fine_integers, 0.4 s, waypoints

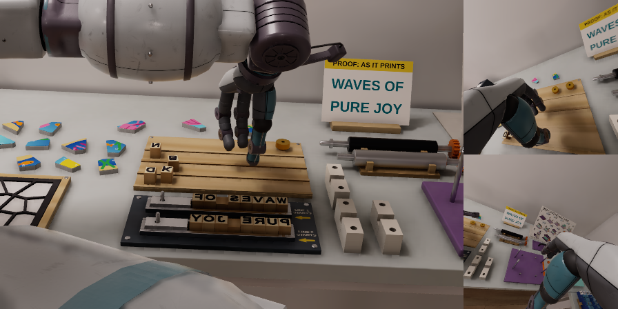R 774 -385 313, 0 0 -100, 100 0 0, 119, tips 21 -14 152, 30 130 154, 6 130 155. L 887 30 65, -1 0 -100, -68 -74 1, 41, tips 21 -26 153, 34 -87 155, 9 -89 155. Camera 26 -273 502, 84 32 -45, 37 -93 5
77404,-38510,31270,22208,22209,-17,11900,2127,-1356,15191,2995,12958,15361,573,13026,15451,88697,3009,6549,29192,-11382,-177,4106,2147,-2645,15348,3368,-8713,15484,871,-8868,15459

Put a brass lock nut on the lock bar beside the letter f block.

77404,-38497,31269,22210,22213,13,11900,2125,-1353,15192,2996,12954,15362,572,13023,15453,101804,-43,5602,30413,-7789,97,3355,2149,-3109,15299,3369,-8461,15484,872,-8522,15459
